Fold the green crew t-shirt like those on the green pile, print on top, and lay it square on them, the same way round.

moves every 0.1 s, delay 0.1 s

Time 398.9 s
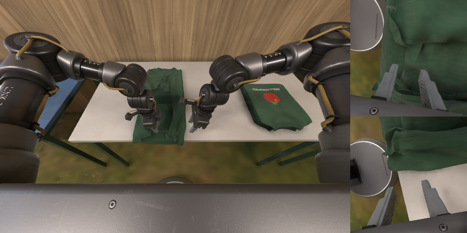C555 R518621322476597500501500600043e593536327 L476633326514599500501500600035e410543331 E500555

L502517498
L503518498500500502500
L503518498500500502500
L503515498
L502512499500500501500
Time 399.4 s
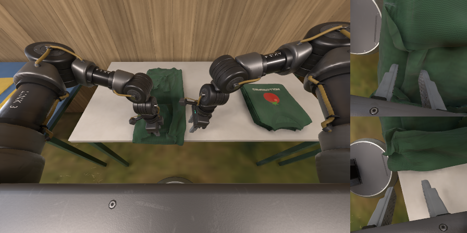C555 R518621322476597500501500600043e593536327 L478641325511599500501500600035e415549332 E500555

hold
L500502499
hold
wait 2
L500500500500500500492
hold
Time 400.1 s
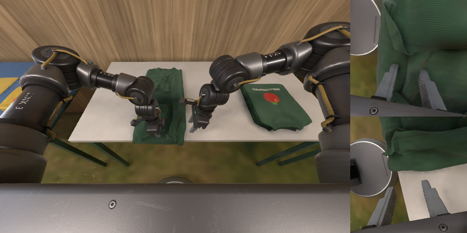C555 R519621322476597500501500600043e593536327 L478643325510599500501500600035e416550332 E500555

hold
hold
hold
hold
L500500500500500500490
hold
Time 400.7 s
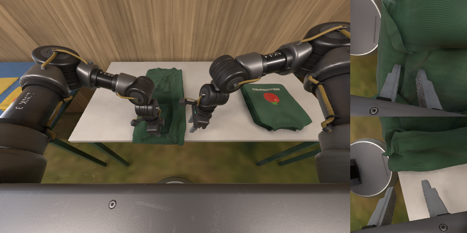C555 R519621322476597500501500600043e593536327 L478643325510599500501500600017e416550332 E500555

hold
hold
L500500500500500500493
hold
L500500500500500500497
hold
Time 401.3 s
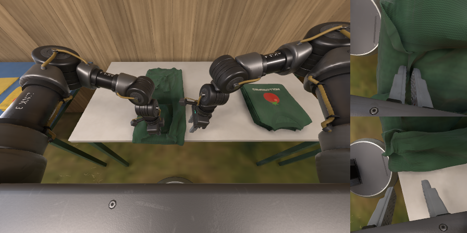C555 R519621322476597500501500600043e593536327 L478643325510599500501500600006e416550332 E500555

hold
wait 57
L500498498
L500495496
L500491493
L500490490500500500495
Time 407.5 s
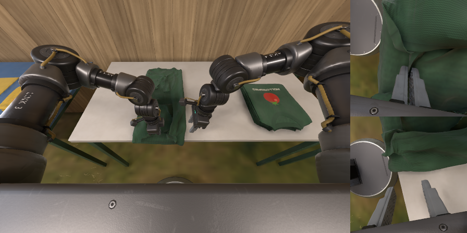C555 R519621322476597500501500600043e593536327 L478642324510599500501500600005e416549332 E500555

L500492487
L500496485
L500499484
L500500484
L500501486
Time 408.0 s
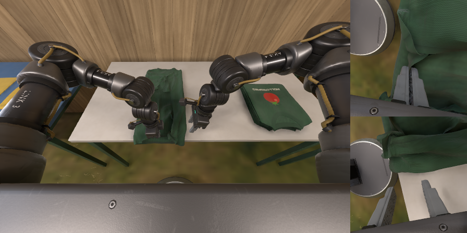C555 R519621322476597500501500600043e593536327 L478639316510599500501500600003e417548332 E500555

L500501489
hold
hold
L500500500
hold
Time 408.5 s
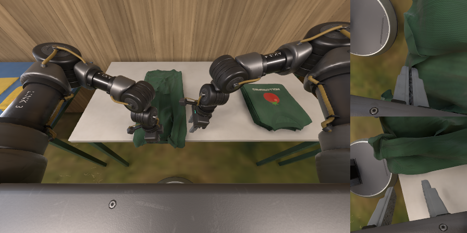C555 R519621322476597500501500600043e593536327 L478639314510599500501500600003e418549333 E500555

hold
hold
hold
hold
hold
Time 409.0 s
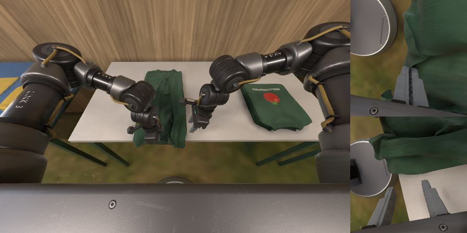C555 R519621322476597500501500600043e593536327 L478639314510599500501500600003e418549333 E500555

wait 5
L500503496
L500505493
L500505493
hold
hold
hold
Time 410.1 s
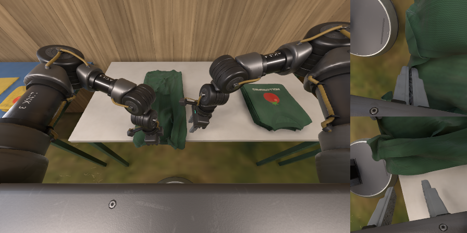C555 R519621322476597500501500600043e593536327 L478641312510599500501500600003e418550333 E500555

L500500500500500500515
hold
hold
hold
L500499500500500500517
hold
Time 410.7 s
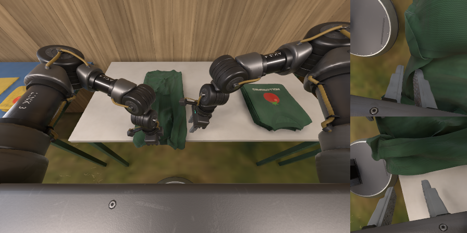C555 R519621322476597500501500600043e593536327 L478641312510599500501500600024e418550333 E500555

hold
hold
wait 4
R501500495500500501503 L498492499500500499500
R502501491501500502508 L495483499500500498507e489482498
R502501486502500503500 L489474499500500497500e480475495
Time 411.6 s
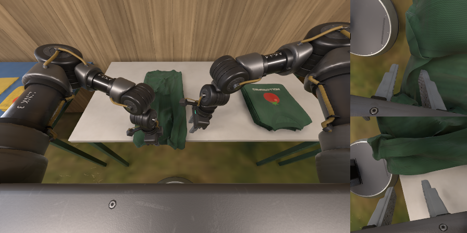C555 R519622320475597501501499600051e594537327 L477638311512599500501500600035e417547332 E500555

R502501483502500503500 L483470498500500495512
R502502484502500502500 L474473499501500494500
R501501488502500501503 L466479500502500494503
R500501491501500501500 L462486501502500494500
R500501493 L461489501502500494503
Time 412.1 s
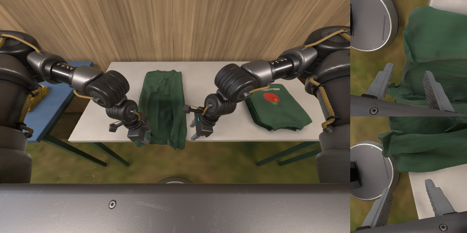C555 R520622313471596504501496600054e595538327 L464626312521598502501497600050e393539324 E500555

R501501495501501501500 L461492500501500495500
R501501496 L460493500501500496500
R500500497501500501500 L460495501501500496500
R499500499500500501503 L461497501501500496504
R500500500 L467499501501500497500
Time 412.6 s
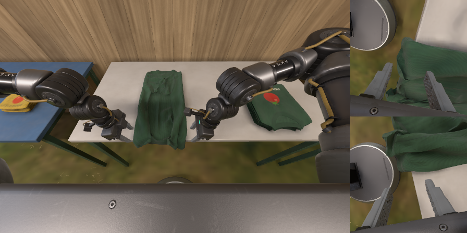C555 R520622312470595506502495600054e596539327 L444622312529596504501495600057e365542304 E500555

R501500500500500500500 L476500500
R501500500 L488500500
L496500500500499500500
L500500501
L500500500500500500500
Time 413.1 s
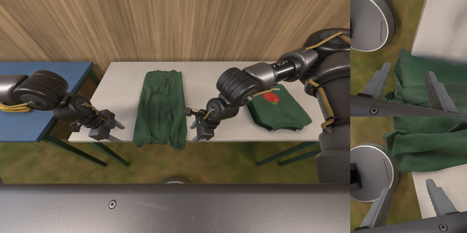C555 R520622312470595506502495600057e596539327 L437622312531595505500495600057e358543296 E500555

hold
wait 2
B497500500
B487500500
B473500500
B459500500
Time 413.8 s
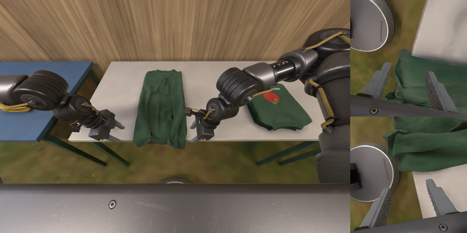C555 R520623311470595505502495600057e596539323 L437623312530595505500495600057e358543293 E500555

B448500500
B441500500
B437500500
B436500501
B439500501
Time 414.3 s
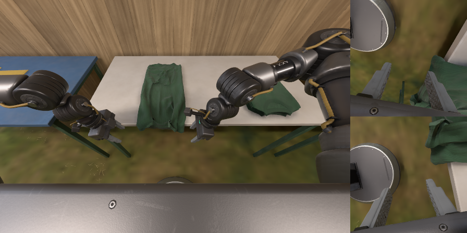C555 R520623312470595505502495600057e596539326 L437622312530595505500495600057e358543296 E500555

B446500500
R500500500 B457500500
B469500500
B483500500
hold
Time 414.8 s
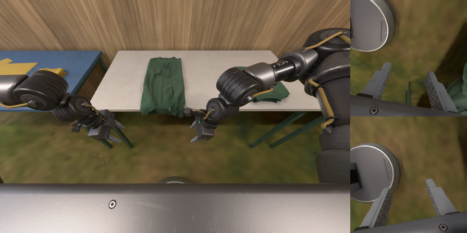C555 R520622312470595506502494600057e596539327 L437622313530595505500494600057e358543297 E500555

hold
hold
hold
hold
R497500504504500499504 L502500504504500501504
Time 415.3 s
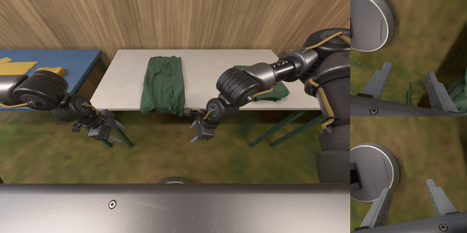C555 R520622312470595505502495600057e596539327 L437622312530595505500495600057e358543296 E500555

R494501510508500498513 L504501511507500502514
R490502518512500497500 L507502518512500503500
R488503523515500496510 L509503522516500504520
R486504525518499496500 L511504525518501504500e520497523
R486506526519499495509e451490507 L511505527518501504509e523494524
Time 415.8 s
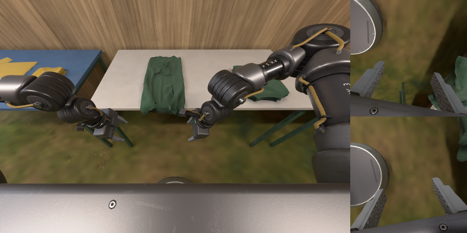C555 R516624319474594522501477597080e582537330 L440623320526594522501476597080e365543304 E500555

R486507527518500495500e449486504 L510507528518500505500e525500523
R486508529518500495509e447488501 L510509528518500505510e526511524
R486508529518500496500e450495500 L511510528518501504500e524515523
R487510529518499496510e449500497 L511510529518501504509e523519519
R488511529518499496500e448506495 L511511530518500505500
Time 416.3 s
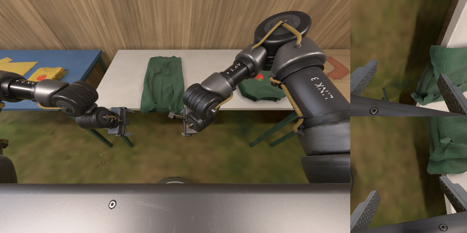C555 R509628333481584550497448586105e557534331 L446628334520584550505448585105e377548315 E500555

R488512529518500496500 L511512529518500504500
R489513527515500497500 L512513527515501502500
R490516525512500499500 L511516524512500501500
R491516523510500500500 L509516523510500500500
R493516519508500500500 L509516519509500500500
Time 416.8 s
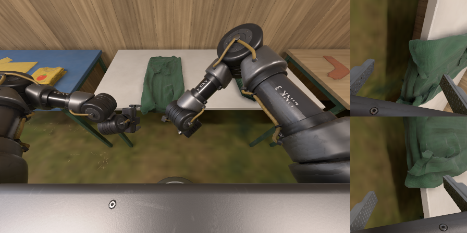C555 R503634347485569570493428569109e542543330 L452634348517570570509428569108e379567314 E500555

R495515516507500500500 L506514517507500500500
R494514514506500500500 L505512515507500499500e485545466
R495515515506500500500e499521500 L505510516507500499500e493541472
R495515515506500500500e505525501 L503511517507500500500e502534482
R496515515506500500500e511527502 L504512518507500500500
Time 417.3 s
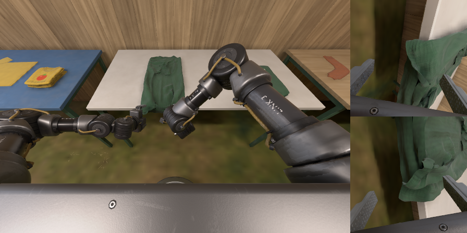C555 R500642356485561578493421560109e541553330 L455642355516562577508421561108e373588300 E500555

R497511511504500500500e509519501 L503509514
L501503507503500499500
L500499502502501499500
L500500499
R500500500
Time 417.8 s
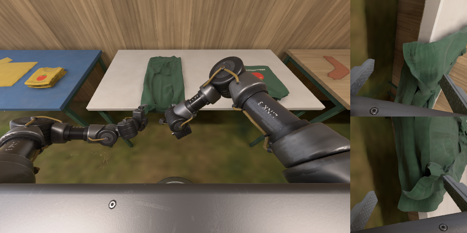C555 R499646359485557581493418557109e544559330 L456646359517557580508418557108e375592300 E500555

hold
hold
hold
L500499500
R500500499
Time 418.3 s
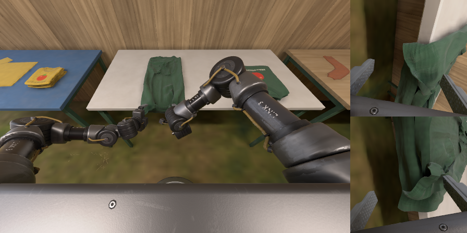C555 R499646359485557581493418557109e544558330 L456646360517557580508418556108e375592300 E500555

R500500499
hold
hold
R500500504 L500500504
R500501509e509499503 L500501510
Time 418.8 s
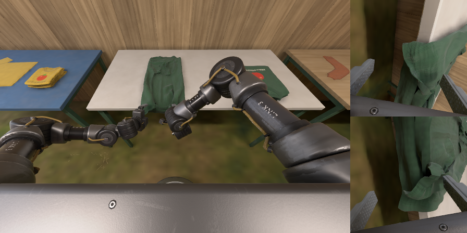C555 R499646359485557581493418557109e544558330 L456646360517557580508418556108e375591301 E500555

R500502516e515500503 L500502516
R501503521e518499504 L500502520
R501502523e517498503 L500502523
R500501522e515499502 L500502522
R500501518e511499502 L500502518
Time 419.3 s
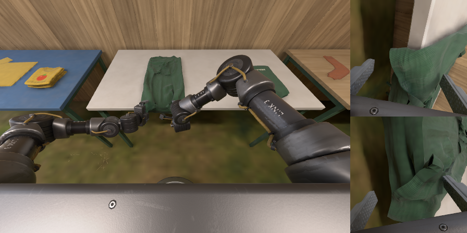C555 R499647369486557581493418557109e551558331 L456647370517557580508418556108e377590303 E500555

R500500513500500501494e509500501 L500500513500500500495
R500499505e509503501 L500499505
R500497498500500500478e508504502 L500497498500500500478
R500496494e505505499 L500496494
R500496494500500500490 L500496494500500500475
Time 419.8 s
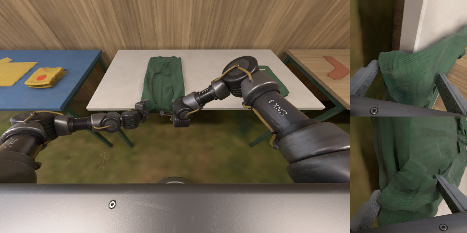C555 R499646372486557581493418557086e555559332 L456646372517557580508418557086e377589304 E500555

R500496494500500500490 L501496494
R500497494500500500490 L500497494500500500490
R500496494500500500490 L500496494500500500490
R500496494500500500490 L500496494500500500490
R500496494500500500490 L500496494500500500490
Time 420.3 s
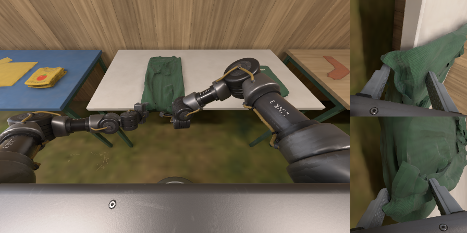C555 R499644369485557581493418557059e556561332 L456644369517557580508418556053e376589303 E500555

R500496494500500500490 L500496494500500500490
R500496494500500500490 L500496494500500500490
R500496494500500500490 L500496494500500500490
R500497494500500500490 L500497494500500500490
R500497495501500500490 L501497494500500500490
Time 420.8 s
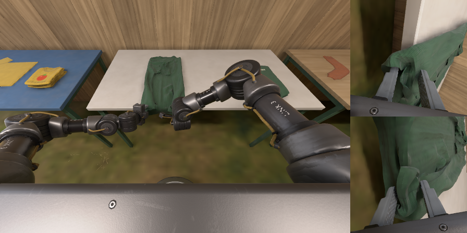C555 R499642366485557581493418557036e557562332 L456643366517557580508418557028e375588302 E500555

R500498497501500500490 L500498496500500500490
R500499498500500500490 L500498498500500500490
R500499499500500500490 L500499500500500500491
R500499500500500500490 L500499500500500500494
R501500500500500500492
